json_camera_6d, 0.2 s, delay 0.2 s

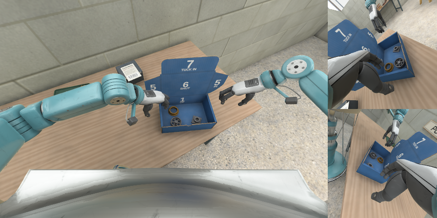R 294 -29 561, -3 50 87, -98 -16 7, 60, tips 15 10 124, 21 84 126, 4 85 125. L -30 5 546, 3 49 87, -86 46 -23, 65, tips 15 -7 124, 21 -87 125, 4 -87 125. Base. Head 0 60. Camera 595, 0 -50 -87
{"right": {"position": [0.294, -0.029, 0.561], "rotation": [-0.174, 0.852, -0.494, -0.984, -0.163, 0.065], "gripper": 0.060, "thumb": [0.015, 0.010, 0.124], "index": [0.021, 0.084, 0.126], "middle": [0.004, 0.085, 0.125]}, "left": {"position": [-0.030, 0.005, 0.546], "rotation": [0.510, 0.745, -0.430, -0.860, 0.458, -0.226], "gripper": 0.065, "thumb": [0.015, -0.007, 0.124], "index": [0.021, -0.087, 0.125], "middle": [0.004, -0.087, 0.125]}, "base": [0.000, 0.000, 0.000], "head": [0.001, 1.048]}

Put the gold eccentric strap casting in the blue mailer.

{"right": {"position": [0.294, -0.029, 0.561], "rotation": [-0.174, 0.852, -0.494, -0.984, -0.163, 0.066], "gripper": 0.060, "thumb": [0.015, 0.010, 0.124], "index": [0.021, 0.084, 0.125], "middle": [0.004, 0.085, 0.125]}, "left": {"position": [-0.130, -0.017, 0.564], "rotation": [0.608, 0.685, -0.402, -0.794, 0.540, -0.281], "gripper": 0.065, "thumb": [0.015, -0.007, 0.124], "index": [0.021, -0.087, 0.126], "middle": [0.004, -0.087, 0.125]}, "base": [0.000, 0.000, 0.000], "head": [-0.002, 1.048]}
